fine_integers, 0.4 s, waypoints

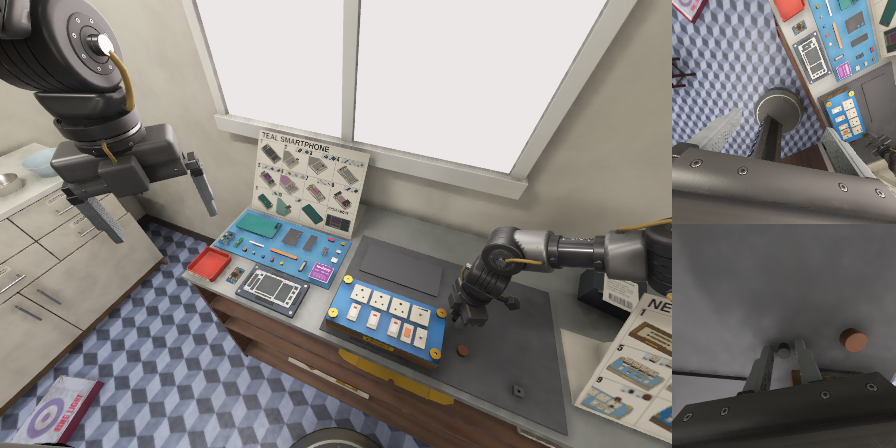R 470 -307 823, 0 0 -100, -100 0 0, 30. L 380 259 1267, 0 0 -100, 48 -88 0, 110. Base. Camera 130 5 1535, 69 4 -72, 6 -100 0
47046,-30738,82278,-22208,22218,-24,3013,38024,25883,126666,30443,7745,-38,11000,0,0,0

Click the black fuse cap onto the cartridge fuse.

47067,-30746,82264,-22196,22224,-30,813,38008,25899,126677,30443,7745,-40,11000,2,-3,1
